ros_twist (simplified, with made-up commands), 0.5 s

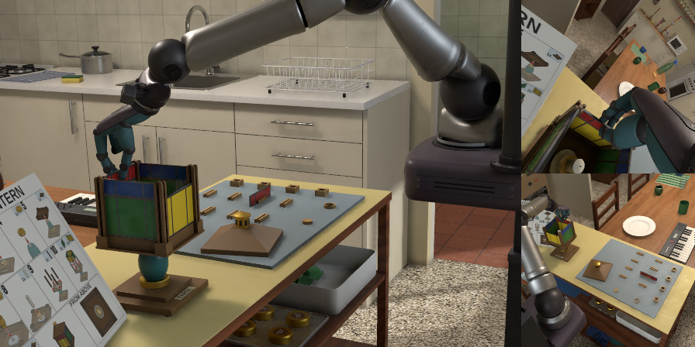R 600 426 1099, 3 -5 -100, 99 10 3, 0, tips 15 39 125, 24 54 126, 6 54 125, -10 43 56, -22 42 51. Base. Camera -282 1546 1460, 45 -86 -26, -89 -46 -3

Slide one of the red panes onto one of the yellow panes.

twist: {linear: {x: 0.002, y: -0.065, z: 0.087}, angular: {x: 0.00, y: 0.00, z: 0.00}}
gripper: {position: 0.020}
thumb: {thumb_x: -0.001, thumb_y: -0.024, thumb_z: 0.002}
index: {index_x: 0.001, index_y: 0.024, index_z: 0.001}
middle: {middle_x: 0.001, middle_y: 0.025, middle_z: 0.001}
ring: {ring_x: 0.001, ring_y: -0.003, ring_z: 0.012}
little: {little_x: -0.001, little_y: -0.001, little_z: 0.005}
cmd_vel: {linear: {x: 0.000, y: 0.000}, angular: {z: 0.000}}
